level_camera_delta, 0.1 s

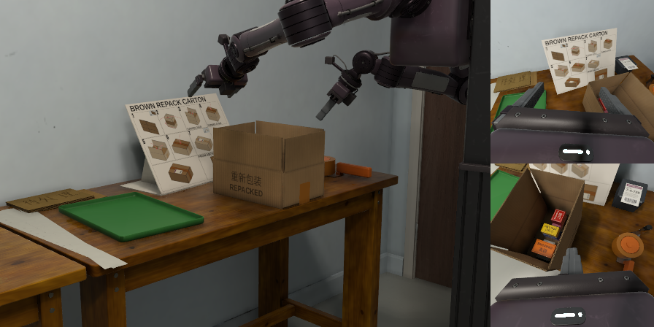R 228 284 2010, -58 78 21, 32 -1 95, 0. L -96 198 1864, -44 51 74, 88 7 47, 110. Base. Camera 520, 0 21 98, 100 0 0

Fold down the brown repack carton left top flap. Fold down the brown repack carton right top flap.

R489497463498490500500 L498502558494525497500 B500500500
